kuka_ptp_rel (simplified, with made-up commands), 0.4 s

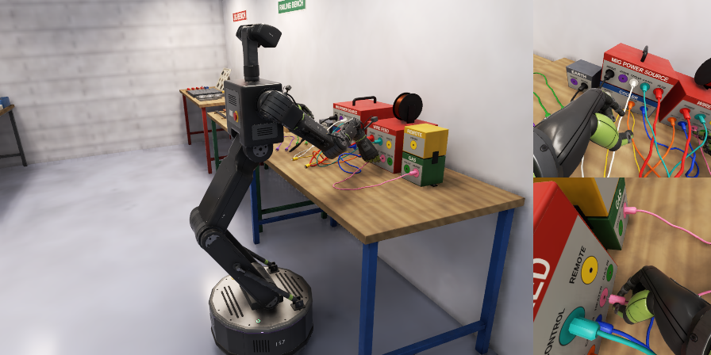R joints 51 -2 -52 61 7 -86 159, 639 -14 860, 63 36 -69, -4 -87 -50, 4, tips 16 33 124, 16 59 125, 6 45 63, -10 43 56, -22 42 50. L joints 4 27 33 122 54 -80 45, 457 354 1020, 42 -66 -62, -85 -53 0, 18, tips 15 -23 124, 15 -70 125, 6 -43 74, -10 -40 66, -22 -39 60. Torso joints 450. Base. Camera -480 -1549 1457, 31 89 -34, 94 -35 -5

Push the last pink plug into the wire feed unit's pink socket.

R: PTP_REL {A1 1.45, A2 -0.06, A3 -1.20, A4 -1.35, A5 2.15, A6 -0.01, A7 0.84}
R: GRIP(0.0)
L: PTP_REL {A1 0.08, A2 0.06, A3 -0.02, A4 -0.02, A5 0.01, A6 -0.05, A7 0.06}
L: GRIP(18.3)
